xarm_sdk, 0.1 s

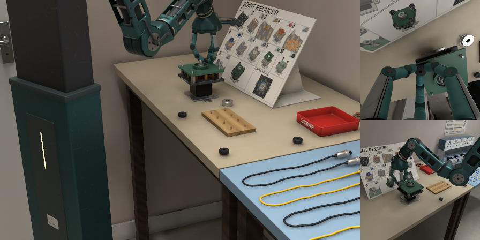R 519 15 964, 1 0 -100, -98 -19 -1, 18, tips 0 -17 151, 16 9 152, -14 8 152. Base. Camera -900 -1109 1477, 69 61 -38, 65 -76 -3
arm.set_servo_cartesian([518.8, 14.6, 963.6, -179.5, -0.1, -78.9])
arm.set_gripper_position(103)
arm.move_thumb(0.0, -16.5, 151.2)
arm.move_index(16.2, 9.4, 151.8)
arm.move_middle(-14.3, 8.2, 151.8)
base.move(0.0, 0.0, 0.0)

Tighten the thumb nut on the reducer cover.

arm.set_servo_cartesian([518.0, 12.6, 964.6, -179.6, -0.3, -78.6])
arm.set_gripper_position(20)
arm.move_thumb(0.0, 3.5, 139.8)
arm.move_index(-13.3, -7.4, 131.2)
arm.move_middle(14.6, -8.1, 130.3)
